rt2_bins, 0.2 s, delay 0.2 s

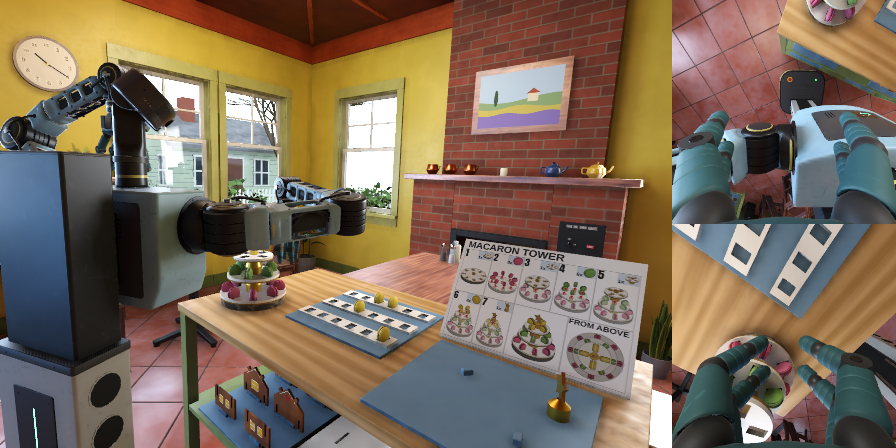R 456 -166 184, 2 1 -100, -97 -22 -2, 31, tips 19 -24 131, 19 23 131, -19 23 131, -19 -23 131. L 179 182 453, 0 0 -100, 0 -100 0, 112, tips 19 66 131, 19 -66 131, -19 -66 131, -19 66 131. Base. Camera -514 -678 451, 93 34 -14, 35 -94 3

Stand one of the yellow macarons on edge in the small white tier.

0 114 85 115 129 130 166 184 128 128 128 128 128 128 128 128 128 128 128 128 128 128 128 128 128 128 0 128 128 128 128 128 128 128 128 128 128 128 128 128 128 128
